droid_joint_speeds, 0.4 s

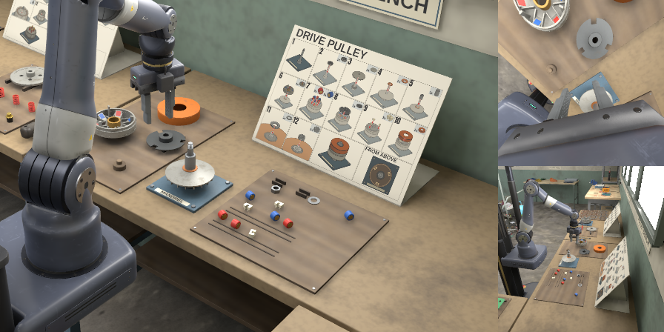R joints -16 22 97 -1 62 -56, 432 100 133, -1 -1 -100, 95 -31 -1, 45. Torso joints 447. Base. Camera -681 -969 1000, 68 49 -54, 61 -79 5

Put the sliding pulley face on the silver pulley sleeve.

[-0.58, 0.36, -0.53, 0.01, 0.15, 0.78, 0.59, 0.000, 0.000, 0.000, 0.000]
